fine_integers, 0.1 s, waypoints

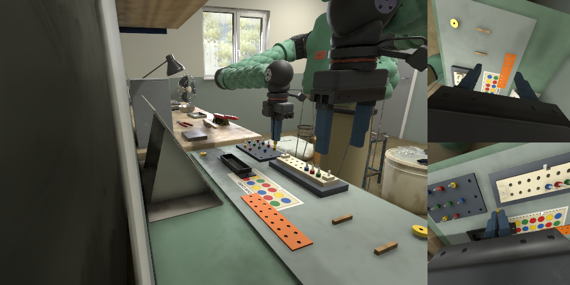R 730 199 977, -1 0 -100, 20 98 0, 5. L 921 514 1072, 0 0 -100, 98 -20 0, 72. Base. Camera 1299 706 1193, -50 -81 -30, -84 54 -3
73044,19916,97710,-3107,-31163,9,468,92103,51417,107167,24336,19844,-48,7180,0,0,0

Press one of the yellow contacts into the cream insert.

73157,22665,97772,-3109,-31216,-39,0,92121,51324,107200,24400,19882,-39,7180,3,8,7
